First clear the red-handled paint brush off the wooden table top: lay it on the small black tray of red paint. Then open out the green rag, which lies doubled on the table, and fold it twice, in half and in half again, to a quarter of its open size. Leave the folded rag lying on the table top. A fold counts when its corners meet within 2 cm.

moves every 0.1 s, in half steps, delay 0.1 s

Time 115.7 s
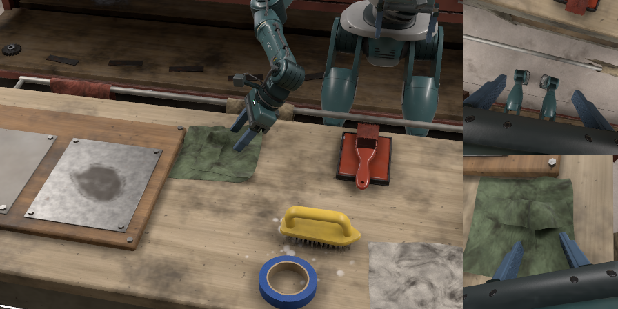C540 R498755563443582495490499599066e521710641 L602710604500600499402500521110e675670610

R500506484
R501508486
hold
hold
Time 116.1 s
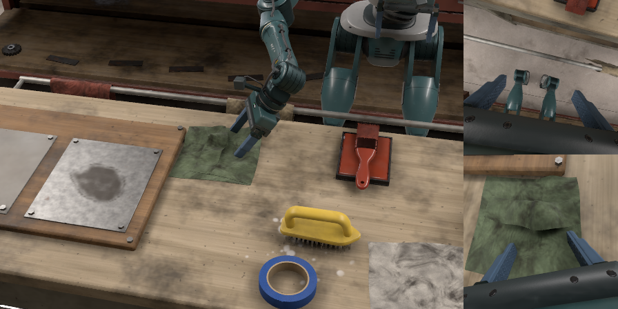C540 R499755560443582495490499599084e526709638 L602710604500600499402500521110e675670610

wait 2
R500492500
R500484500
R497474499
R498470501
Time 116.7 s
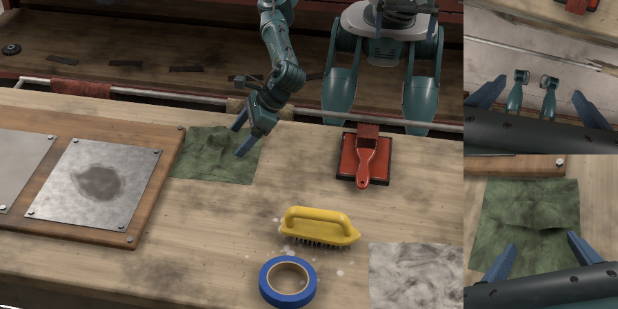C540 R499754560444582495490499599085e526708638 L602710604500600500402500521110e675670610

R500470500
R500476500
hold
hold
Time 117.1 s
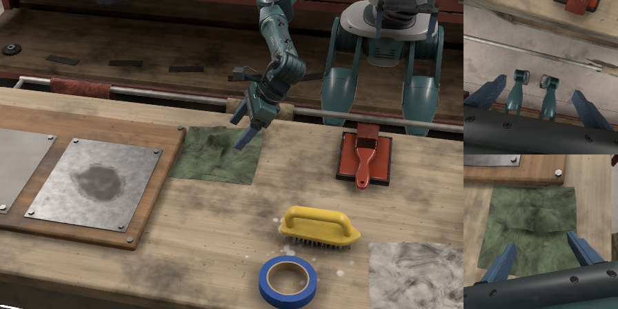C540 R498748560444583495490499599085e525706638 L602710604500600500402500521110e675670610

R500500500
hold
R500500500500500500460
R502500499501494497460
R503500498501486497460
R503500498502476496460
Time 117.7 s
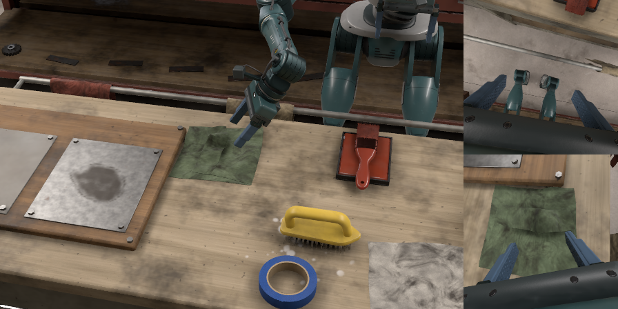C540 R499747560444583494488499599075e525705638 L602710604500600500402500521110e675670610

R503500498501470495460
R502498496503466494460
R504500495503466494465
R507500496503464494500
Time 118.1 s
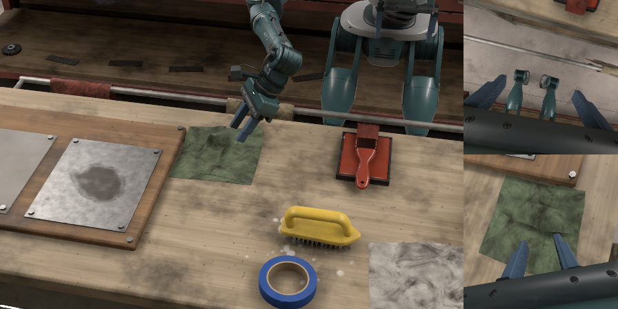C540 R499747560449585485468498595039e518707642 L602710604500600500402500521110e675670610

R505500497503464494500
R503498498502464492500
R505500497502464492500
R502502496503466494500e479498519
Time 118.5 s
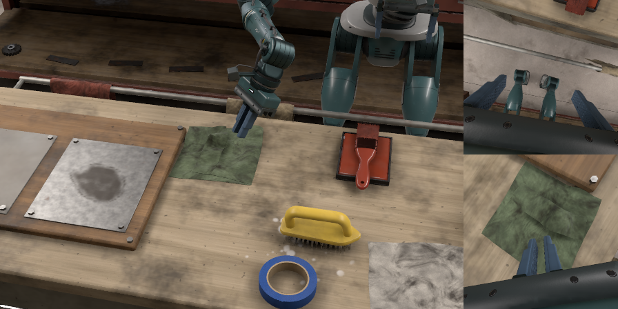C540 R500747559459588475445498583013e512708647 L602710604500600500402500521110e675670610

R502504496503466494500
R501502497504464495500
R500504500504464495500
R500504500503464498500
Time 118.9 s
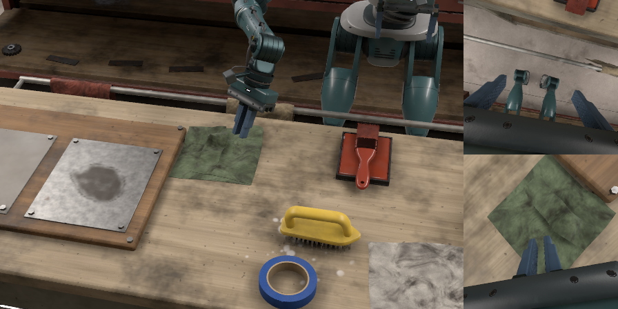C540 R501747558470590468425499567013e508708650 L602710604500600500402500521110e675670610

R500506500503464498500
R497508499503464498500
R496508500504464500500
R496508500504464500500
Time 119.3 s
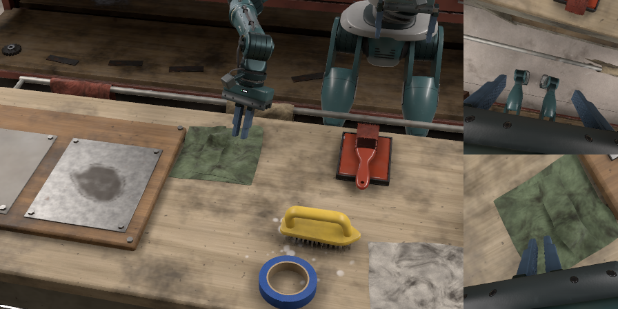C540 R501748558481591464411499545013e506709652 L602710604500600500402500521110e675670610

R497510502504464500500
R497510502503466498500
R496508500502470499500
R497506499503478501500
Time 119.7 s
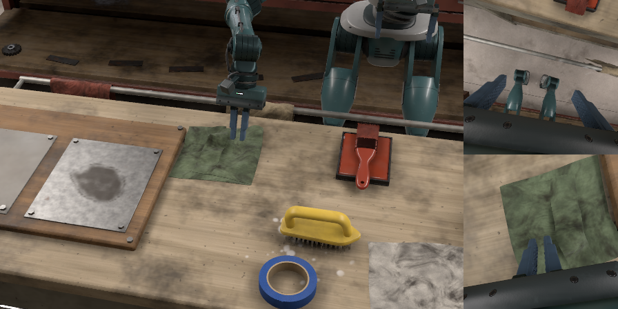C540 R500750559491592463402499521013e505709653 L602710604500600500402500521110e675670610

R498504501503484501500
hold
hold
hold
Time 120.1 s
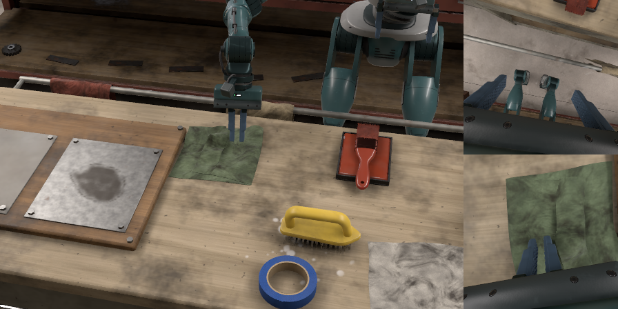C540 R500751559496593463400499508013e505710653 L602710604500600500402500521110e675670610

R500502500
R502506499
R502510499
R502512499
R501512497
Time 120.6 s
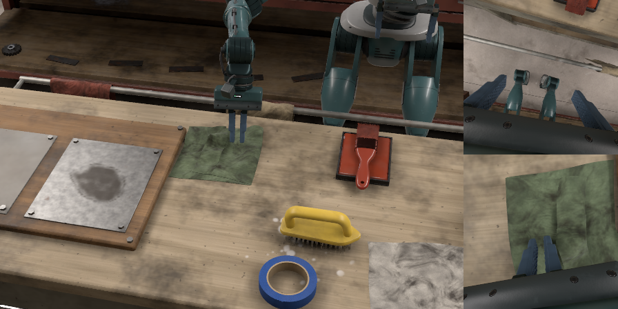C540 R500752559496593463400499508013e505710653 L602710604500600500402500521110e675670610

R501512497
R502512499e498496501
R501512502e497498502
R498510501
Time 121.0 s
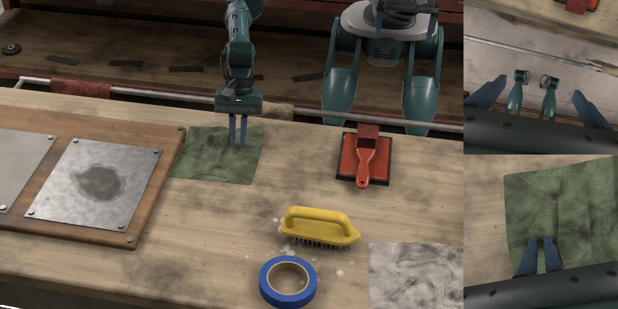C540 R500755558496593463400499508013e505711653 L602710604500600500402500521110e675670610

R500510500
R500514500500498500500
R500500500500500500500
hold
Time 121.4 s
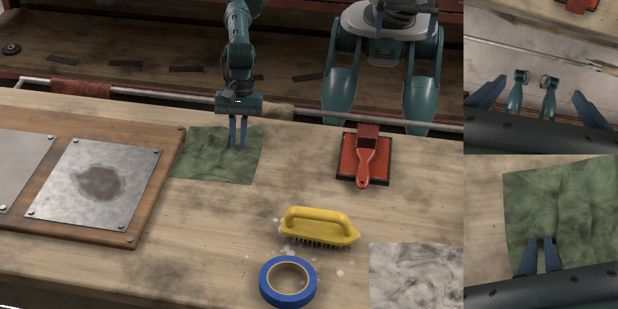C540 R500756558496593463400499508012e505711653 L602710604500600499402500521110e675670610

R499502498
hold
hold
hold
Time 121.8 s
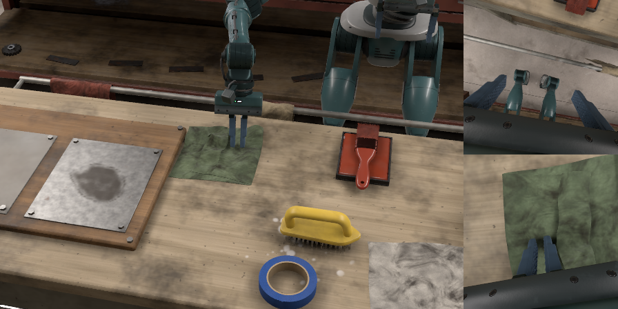C540 R500755558496593463400499508013e505711653 L602710604500600500402500521110e675670610

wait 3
R500504500
R500508500
R500510500
R500512500
hold
hold
R497512499503498501540
R491512501503498501540
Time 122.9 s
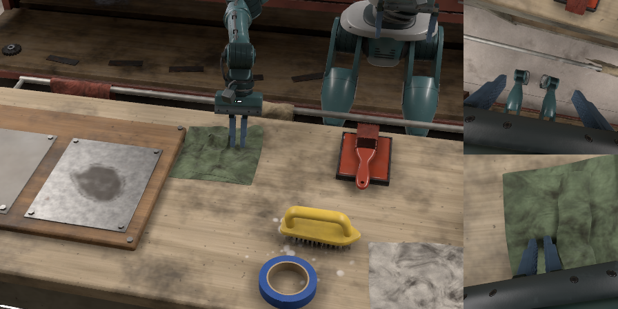C540 R500756558496593462400499508012e505711653 L602710604500600499402500521110e675670610

R488512502501500502540
R485512502500500500540
R485514502502500499540
R485514502503500501540
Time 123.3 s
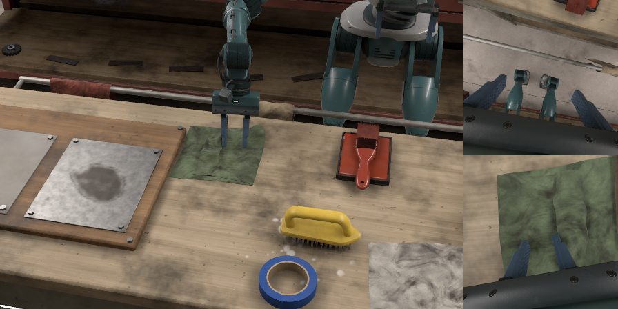C540 R498755558496592462400499508042e505711654 L602710604500600499402500521110e675670610

R487514501503500501540
R485514502503500501540
R485514502503500501540
R485514502501500502532
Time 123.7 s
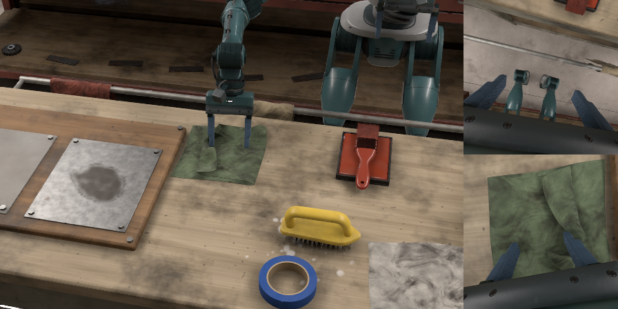C540 R495755559496593462400499508078e505710653 L602710604500600499402500521110e675670610

R485514502
R485514502
R485514502
R482514501504500502500
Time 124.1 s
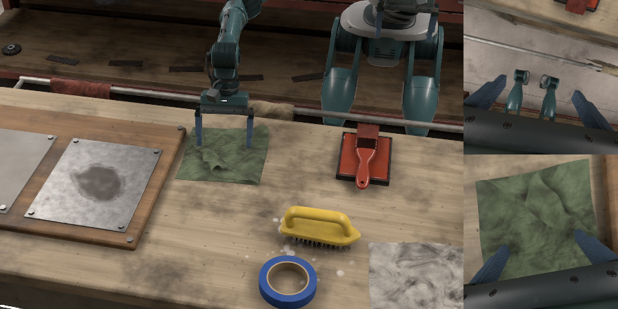C540 R492755559497592462400500508110e505710654 L602710604500600499402500521110e675670610

R480514502
hold
hold
hold
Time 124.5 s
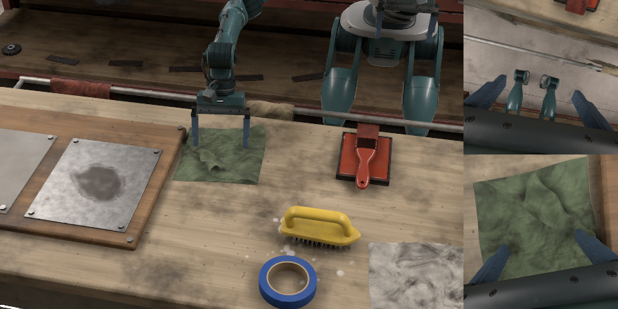C540 R490755559497593462400500508110e505710653 L602710604500600499402500521110e675670610

R497514502502502503500
R506514499502508503500
R517514497501514502500
R528514493499520503500
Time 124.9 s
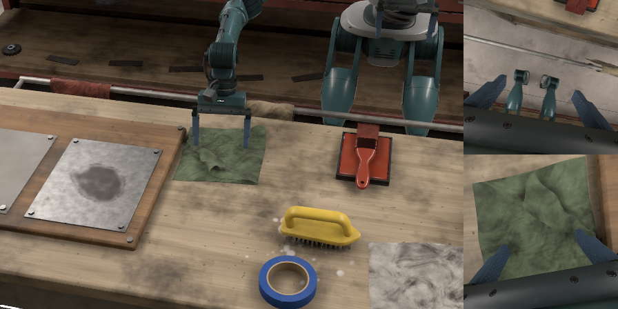C540 R490755559495592462401499511110e505710653 L602710604500600499402500521110e675670610

R533514493499524503500
R534514492499524503500
R533516493499524503500
R531516494499528503500
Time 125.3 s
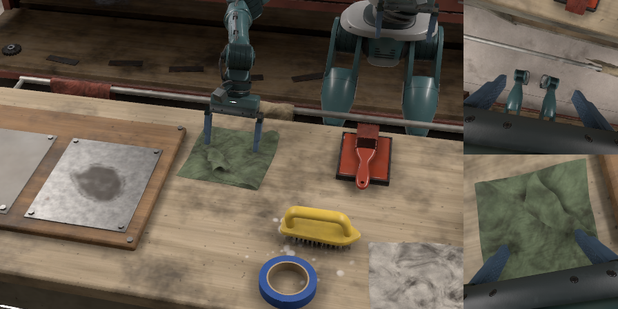C540 R497755557489592462404499527110e506711653 L602710604500600499402500521110e675670610

R526516497501530502500
R520516498502532503500
R516516500504532502500
R513516499503532501500
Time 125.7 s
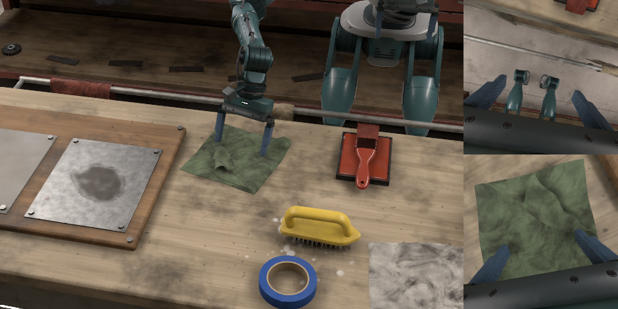C540 R502755556480591464412499547110e508712651 L602710604500600499402500521110e675670610

R512514500503534501500
R510514501504534502500
R510514501503534501500
R507514500503534501500
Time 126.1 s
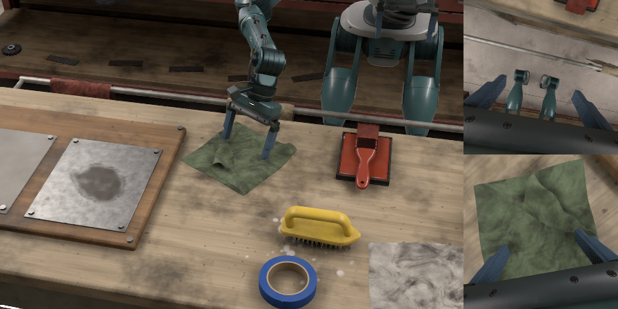C540 R504755556472591470425499566110e512711648 L602710604500600499402500521110e675670610

R505514501502534503500
R506514503502534503500
R503512505502532503500
R501512506501532506500
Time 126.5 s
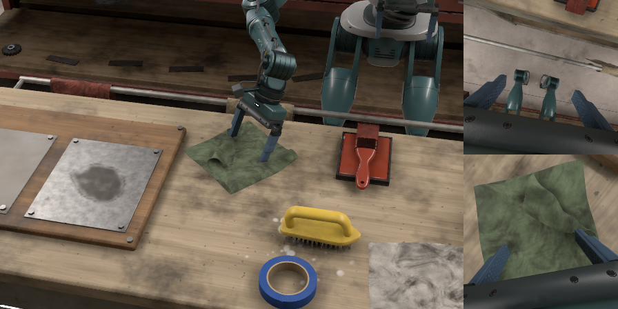C540 R506755557465591476442499582110e516711644 L602710604500600499402500521110e675670610

R500512507501534506500
R500512507501534506500
R498512508501534506500
R498512508502534508500
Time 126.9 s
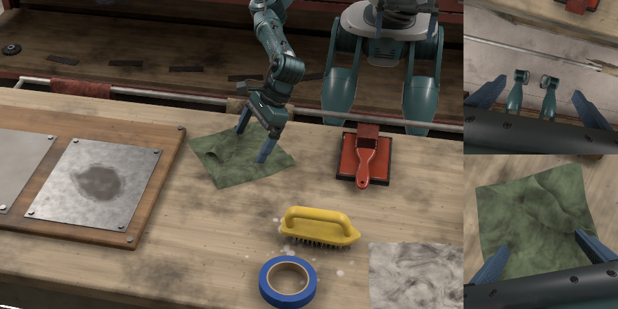C540 R507755557458589484462499593110e521711641 L602710604500600499402500521110e675670610

R498512508502534508500
R498512508501532506500
R498512508501528506500
R498510508502520503500
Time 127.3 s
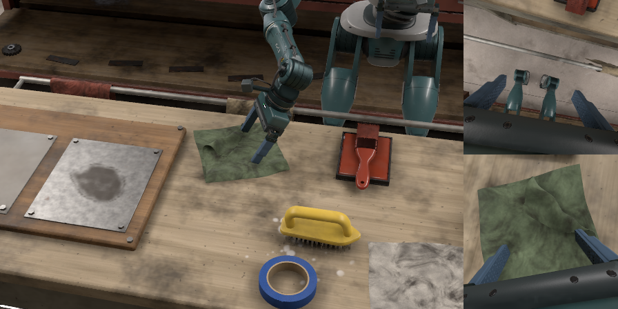C540 R507755558451587492484499599110e527710637 L602710604500600499402500521110e675670610

R499510505503514501500
R496512505503508501500
hold
R498512504
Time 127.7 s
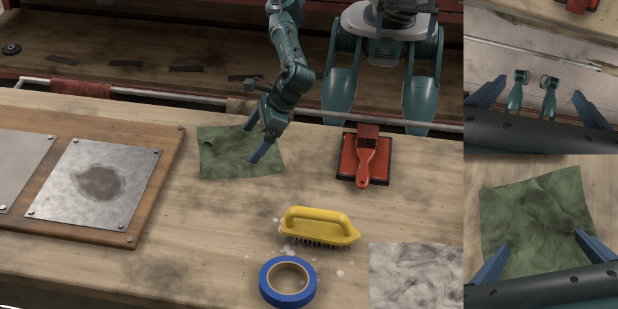C540 R507755559449586496491499600110e531709636 L602710604500600499402500521110e675670610

hold
R500500500500500500500
R498494501502500499500
R498484504
R499474503502502499500
